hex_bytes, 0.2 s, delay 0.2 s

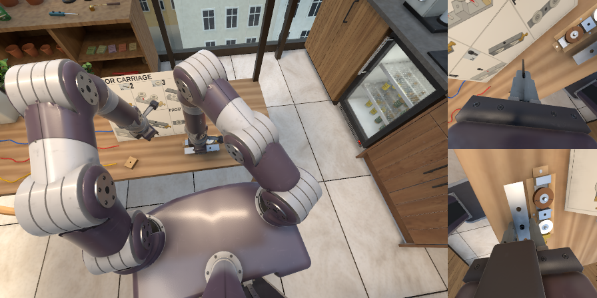R -99 771 385, -2 99 15, -13 -16 98, 30. L -302 674 411, -7 94 33, 73 28 -62, 4. Camera 826, 0 90 44, 100 0 0

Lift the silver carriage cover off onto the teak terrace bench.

800800800800800800CA6800800800800800800FFF
